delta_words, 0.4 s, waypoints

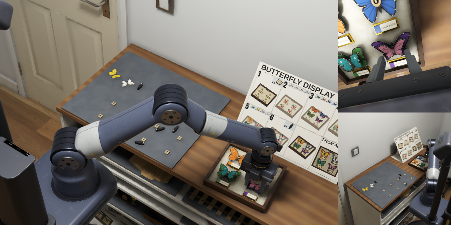R 334 1391 1002, 0 100 -2, 86 -1 -51, 44. Base. Camera 1443, 2 72 69, 100 -3 0

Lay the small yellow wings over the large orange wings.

R left 37 up 30 away 41 cw 1 open 12
